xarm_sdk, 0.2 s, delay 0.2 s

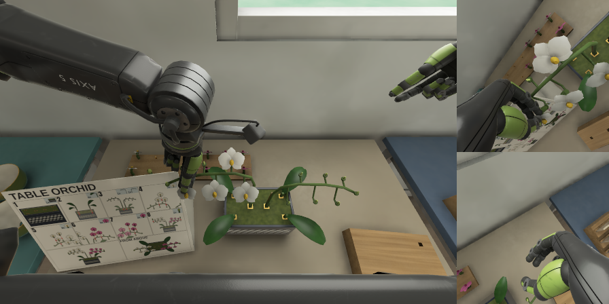R 431 -366 435, -2 55 -83, 44 -74 -50, 25, tips 15 27 124, 23 67 125, 6 67 125, -10 40 66, -21 39 60. L 266 91 322, -51 24 -83, -86 -6 51, 0, tips 15 -40 124, 23 -54 125, 6 -55 125, -10 -41 61, -21 -40 55. Base. Head 0 54. Camera 95 -2 683, 58 0 -81, 0 -100 0
right.set_servo_cartesian([430.9, -366.4, 435.0, -149.0, -13.5, 22.8])
right.set_gripper_position(217)
right.move_thumb(15.2, 27.2, 124.4)
right.move_index(23.3, 66.8, 125.3)
right.move_middle(6.0, 66.7, 125.1)
right.move_ring(-10.1, 40.5, 66.3)
right.move_little(-21.3, 39.3, 59.6)
left.set_servo_cartesian([266.0, 90.8, 321.7, 148.1, 13.5, -94.5])
left.set_gripper_position(0)
left.move_thumb(15.0, -40.1, 124.4)
left.move_index(23.5, -54.3, 125.4)
left.move_middle(6.0, -54.8, 124.8)
left.move_ring(-9.9, -40.7, 60.8)
left.move_little(-21.1, -40.2, 55.0)
base.move(0.0, 0.0, 0.0)
head.move(0.1, 54.3)

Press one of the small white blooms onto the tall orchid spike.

right.set_servo_cartesian([430.8, -366.7, 435.0, -149.0, -13.5, 22.8])
right.set_gripper_position(219)
right.move_thumb(15.2, 26.8, 123.9)
right.move_index(23.2, 67.1, 125.3)
right.move_middle(6.0, 65.9, 124.9)
right.move_ring(-10.2, 40.6, 66.5)
right.move_little(-21.0, 38.8, 58.9)
left.set_servo_cartesian([265.1, 90.7, 316.9, 148.1, 13.6, -94.5])
left.move_thumb(15.3, -44.4, 123.2)
left.move_index(22.9, -51.5, 124.4)
left.move_middle(5.9, -53.7, 124.7)
left.move_ring(-10.0, -40.7, 60.8)
left.move_little(-20.7, -40.3, 54.8)
base.move(0.1, 0.0, 0.0)
